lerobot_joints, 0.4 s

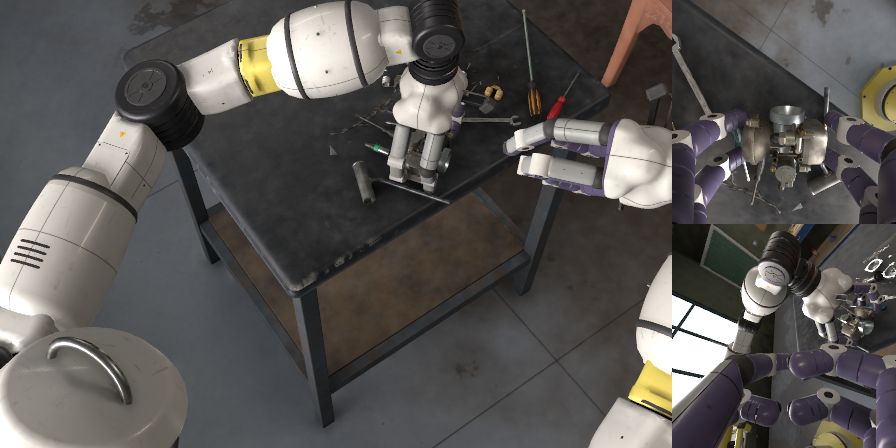R joints 98 -3 -46 24 124 -99 78, 818 121 354, -37 86 -35, 62 -5 -78, 0, tips 0 0 235, 29 18 173, -29 18 173, -29 -18 173. L joints 100 32 -86 65 -87 101 -116, 872 361 50, 1 0 -100, -87 -49 -1, 109, tips 30 69 235, 29 -65 235, -29 -66 234, -29 65 235. Torso joints 514. Camera 181 -319 1362, 29 43 -85, 78 -62 -4
{"right_j1.pos": 97.8, "right_j2.pos": -2.5, "right_j3.pos": -46.4, "right_j4.pos": 24.4, "right_j5.pos": 123.7, "right_j6.pos": -99.0, "right_j7.pos": 78.3, "right_grip.pos": 0, "right_thumb_x.pos": 0.1, "right_thumb_y.pos": 0.4, "right_thumb_z.pos": 235.0, "right_index_x.pos": 29.5, "right_index_y.pos": 18.0, "right_index_z.pos": 172.9, "right_middle_x.pos": -29.5, "right_middle_y.pos": 17.7, "right_middle_z.pos": 173.1, "right_ring_x.pos": -29.5, "right_ring_y.pos": -17.7, "right_ring_z.pos": 173.0, "left_j1.pos": 99.8, "left_j2.pos": 31.7, "left_j3.pos": -85.8, "left_j4.pos": 65.5, "left_j5.pos": -86.6, "left_j6.pos": 101.1, "left_j7.pos": -116.3, "left_grip.pos": 54, "left_thumb_x.pos": 29.6, "left_thumb_y.pos": 69.4, "left_thumb_z.pos": 234.5, "left_index_x.pos": 29.5, "left_index_y.pos": -65.1, "left_index_z.pos": 234.5, "left_middle_x.pos": -29.5, "left_middle_y.pos": -66.3, "left_middle_z.pos": 234.4, "left_ring_x.pos": -29.5, "left_ring_y.pos": 65.4, "left_ring_z.pos": 234.5, "t1.pos": 513.8}

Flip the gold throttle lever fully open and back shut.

{"right_j1.pos": 97.7, "right_j2.pos": -2.4, "right_j3.pos": -46.3, "right_j4.pos": 24.8, "right_j5.pos": 123.7, "right_j6.pos": -98.9, "right_j7.pos": 78.4, "right_grip.pos": 0, "right_thumb_x.pos": -0.1, "right_thumb_y.pos": 0.7, "right_thumb_z.pos": 234.2, "right_index_x.pos": 29.5, "right_index_y.pos": 17.9, "right_index_z.pos": 172.8, "right_middle_x.pos": -29.5, "right_middle_y.pos": 17.8, "right_middle_z.pos": 173.0, "right_ring_x.pos": -29.5, "right_ring_y.pos": -17.8, "right_ring_z.pos": 172.9, "left_j1.pos": 99.6, "left_j2.pos": 31.9, "left_j3.pos": -85.8, "left_j4.pos": 65.9, "left_j5.pos": -86.7, "left_j6.pos": 100.8, "left_j7.pos": -115.9, "left_grip.pos": 47, "left_thumb_x.pos": 29.5, "left_thumb_y.pos": 50.1, "left_thumb_z.pos": 232.8, "left_index_x.pos": 31.5, "left_index_y.pos": -30.4, "left_index_z.pos": 228.5, "left_middle_x.pos": -27.5, "left_middle_y.pos": -31.6, "left_middle_z.pos": 228.3, "left_ring_x.pos": -27.5, "left_ring_y.pos": 28.1, "left_ring_z.pos": 228.5, "t1.pos": 513.9}
